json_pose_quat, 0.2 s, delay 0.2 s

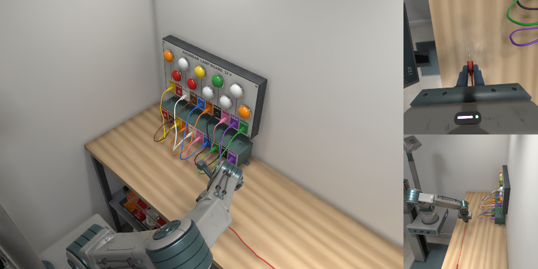R 426 -66 62, 0 34 -94, 100 0 0, 12. Base. Camera -45 -487 960, 53 51 -68, 69 -72 1
{"arm": {"position": [0.426, -0.066, 0.062], "rotation": [0.123, -0.697, -0.696, -0.121], "gripper": 0.012}, "base": [0.000, 0.000, 0.000]}

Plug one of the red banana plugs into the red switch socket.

{"arm": {"position": [0.468, 0.043, 0.089], "rotation": [0.104, -0.797, -0.577, -0.141], "gripper": 0.000}}
